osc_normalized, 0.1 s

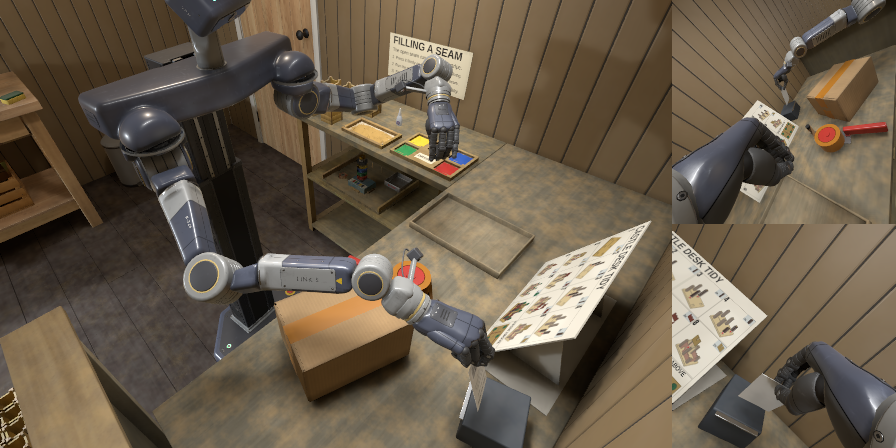R 790 -86 221, 46 9 -88, 87 17 47, 0, tips 15 40 122, 22 51 125, 6 52 124, -10 43 56, -22 41 51. L 456 346 296, 16 -21 -96, -62 73 -27, 0, tips 15 -41 124, 21 -51 126, 4 -50 125, -12 -51 122, -28 -91 109. Base. Camera 834 -491 862, -49 55 -67, 77 64 -3

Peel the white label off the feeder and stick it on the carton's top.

[0.000, 0.000, 0.000, 0.000, 0.000, 0.000, 1.00, 0.000, 0.000, 0.000, 0.000, 0.000, 0.000, 0.000, 0.000, 0.000, 0.000, 0.000, 0.000, 0.000, 0.000, 0.000, 0.000, 0.000, 0.000, 0.000, 0.000, 0.000, 1.00, 0.000, 0.000, 0.000, 0.000, 0.000, 0.000, 0.000, 0.000, 0.000, 0.000, 0.000, 0.000, 0.000, 0.000, 0.000, 0.000, 0.000, 0.000]
